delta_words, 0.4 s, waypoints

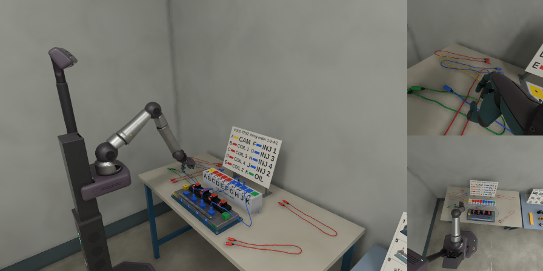R -159 822 1673, -22 92 33, 78 -4 62, 13, tips 17 27 107, 17 67 108, 7 44 74, -10 40 66, -21 39 60. Base. Camera 903, -1 32 95, 100 4 0

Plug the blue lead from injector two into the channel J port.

R left 19 down 38 away 64 tipaway 4 cw 10 tipleft 5 close 1t500500500i500500500m500500500r500500500l500500500
